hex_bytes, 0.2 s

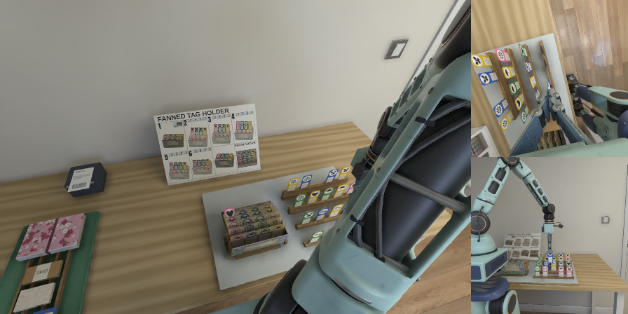R 356 571 378, 2 100 -4, 26 -4 -97, 0. Base. Head -15 45. Camera 783, 0 71 71, 100 0 0

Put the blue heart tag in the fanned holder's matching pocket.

6326AF78E6FC7F37FFFFF800800800800800
